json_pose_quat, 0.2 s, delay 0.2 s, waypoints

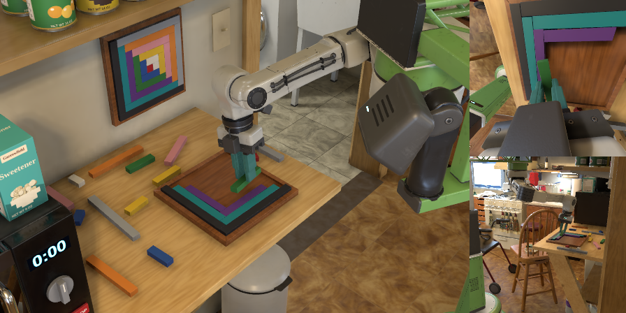R 492 -331 1065, -8 16 -98, 58 -80 -18, 19. Base. Camera 878 679 1921, -27 -75 -60, -94 34 0
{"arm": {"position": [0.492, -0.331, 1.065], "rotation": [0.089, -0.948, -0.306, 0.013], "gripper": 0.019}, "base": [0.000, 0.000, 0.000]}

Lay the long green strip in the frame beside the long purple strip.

{"arm": {"position": [0.515, -0.328, 1.056], "rotation": [0.102, -0.969, -0.225, 0.022], "gripper": 0.000}}
